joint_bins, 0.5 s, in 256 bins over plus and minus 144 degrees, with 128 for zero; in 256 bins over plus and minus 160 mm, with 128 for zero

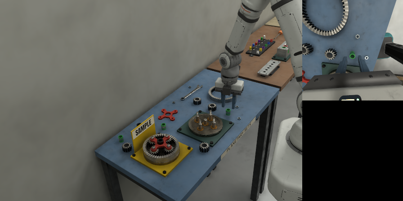R joints 32 28 130 0 22 60, 391 -209 52, -1 0 -100, -100 3 1, 34. Torso joints 538. Base. Camera 143 881 814, 42 -73 -54, -89 -44 -11

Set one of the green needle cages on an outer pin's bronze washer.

128 131 128 128 125 128 78 128 128 128 128
